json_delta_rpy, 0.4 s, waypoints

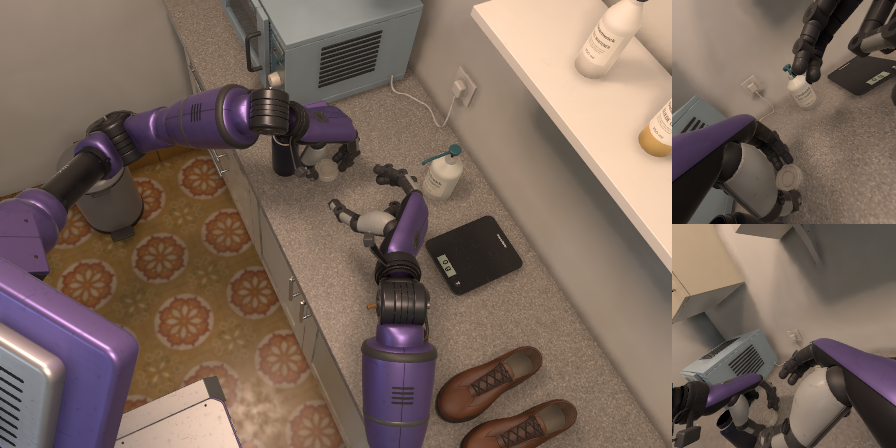R 805 283 238, -20 86 -47, 97 22 0, 110, tips 26 14 218, 42 149 220, 11 150 219, -17 70 115, -37 68 104. L 818 460 81, 2 0 -100, -99 -13 -2, 54, tips 26 -39 217, 42 -119 219, 11 -121 219, -17 -72 102, -38 -71 92. Camera 380 -247 1344, 27 38 -88, 90 -43 8

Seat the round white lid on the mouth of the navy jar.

{"right": {"position": {"x": 0.1, "y": -0.2, "z": 0.0}, "thumb": {"thumb_x": 0.1, "thumb_y": -0.4, "thumb_z": 0.0}, "index": {"index_x": 0.1, "index_y": 0.2, "index_z": 0.0}, "middle": {"middle_x": 0.0, "middle_y": -0.3, "middle_z": 0.4}, "ring": {"ring_x": -0.1, "ring_y": 0.4, "ring_z": 0.6}, "little": {"little_x": 0.4, "little_y": 0.0, "little_z": 0.0}}, "left": {"position": {"x": -2.1, "y": 1.6, "z": 58.3}, "rotation": {"roll": 1.3, "pitch": -1.2, "yaw": 16.8}, "grip": 0.23, "thumb": {"thumb_x": 4.0, "thumb_y": -37.0, "thumb_z": -9.0}, "index": {"index_x": -2.9, "index_y": 18.2, "index_z": -4.1}, "middle": {"middle_x": -0.4, "middle_y": 17.5, "middle_z": -5.5}, "ring": {"ring_x": -1.2, "ring_y": -2.2, "ring_z": -3.9}, "little": {"little_x": -0.1, "little_y": -2.3, "little_z": -2.9}}}
